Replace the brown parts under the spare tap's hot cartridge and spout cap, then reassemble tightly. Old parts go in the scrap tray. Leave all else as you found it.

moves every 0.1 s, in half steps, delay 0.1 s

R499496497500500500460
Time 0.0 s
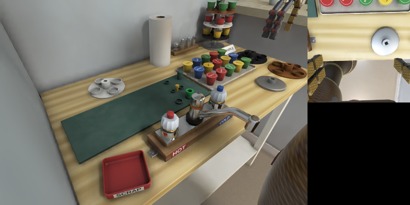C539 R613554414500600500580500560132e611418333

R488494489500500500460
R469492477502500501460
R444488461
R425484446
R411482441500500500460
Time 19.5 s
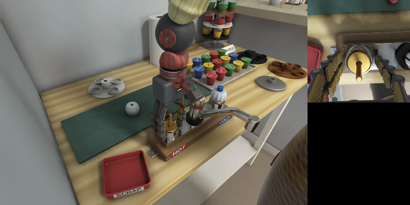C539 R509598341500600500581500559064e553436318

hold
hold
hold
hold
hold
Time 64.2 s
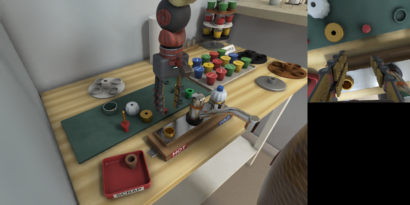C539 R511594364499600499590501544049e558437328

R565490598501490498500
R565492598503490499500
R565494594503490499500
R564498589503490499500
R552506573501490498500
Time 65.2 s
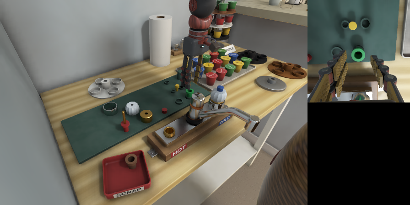C539 R536595402500600499581501558049e571442348

hold
hold
hold
hold
R501498498
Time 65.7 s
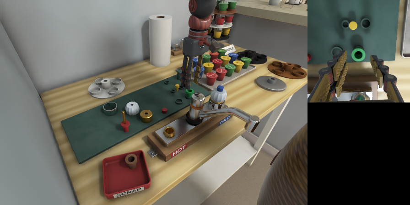C539 R536595402500600500581500559049e571442348

hold
hold
hold
R503510499
R502522501
R503532499
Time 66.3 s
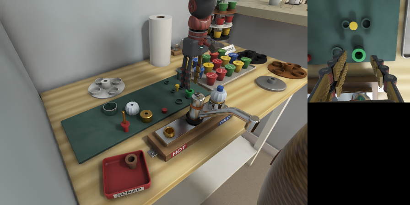C539 R535596402500600500581500559049e570443348

R502530501
R503524499
R503516499
hold
hold
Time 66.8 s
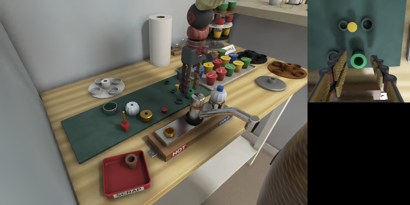C539 R535603402500600500581500559049e568448351

hold
R503498499500500500469
hold
hold
hold
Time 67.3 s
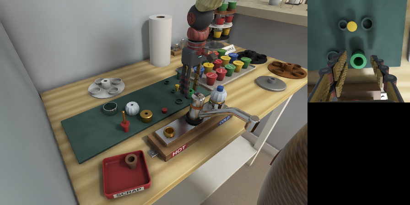C539 R535604402500600500581500559049e568448352

hold
hold
hold
hold
hold
